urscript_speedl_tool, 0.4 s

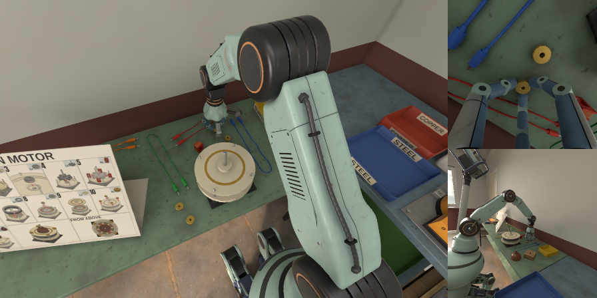R -31 606 526, 0 100 0, -73 0 -68, 23, tips 0 -19 146, 18 10 147, -16 10 146. Base. Head -25 55. Camera 623, 0 82 57, 100 0 0

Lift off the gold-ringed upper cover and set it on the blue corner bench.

speedl(in_tool([0.000, 0.000, 0.000, 0.00, 0.00, 0.00]), a=5)
rq_move(147)
set_thumb([0.000, -0.042, 0.000])
set_index([0.034, 0.018, 0.001])
set_middle([-0.038, 0.021, 0.000])
set_base([0.000, 0.000, 0.000])
set_head([0.00, 0.00])
